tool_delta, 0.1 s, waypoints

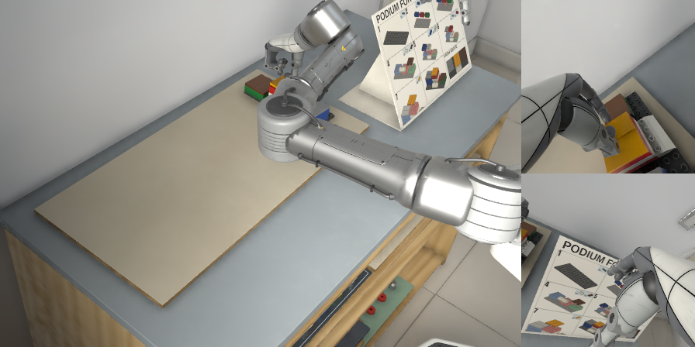R 491 680 1389, 0 100 0, -54 0 84, 104, tips 9 -10 133, 25 112 135, 7 113 135, -11 113 131. L 133 882 1361, 0 100 0, 75 0 -66, 0, tips 18 -39 121, 19 -64 122, 7 -47 79, -11 -43 70. Base. Camera 979, 6 66 75, 100 -9 0

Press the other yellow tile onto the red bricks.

R500500500 L500500520500501500499t500499501i500501501m500500501r500500500 B500500500
